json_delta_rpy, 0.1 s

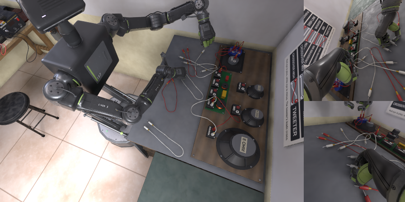R 435 259 -5, -16 38 -91, 88 48 5, 1, tips 19 34 104, 19 57 107, 7 44 73, -10 40 65, -22 39 59. L 540 395 129, 15 2 -99, -52 85 -6, 4, tips 17 -33 107, 18 -61 108, 7 -43 74, -10 -40 66, -21 -40 59. Base. Camera 567 -359 807, -24 40 -88, 93 36 -9

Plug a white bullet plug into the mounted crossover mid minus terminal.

{"right": {"grip": 0.00, "thumb": {"thumb_x": -0.3, "thumb_y": 1.5, "thumb_z": -0.4}, "index": {"index_x": 0.1, "index_y": -1.3, "index_z": -0.1}, "middle": {"middle_x": 0.0, "middle_y": 0.1, "middle_z": -1.6}}}
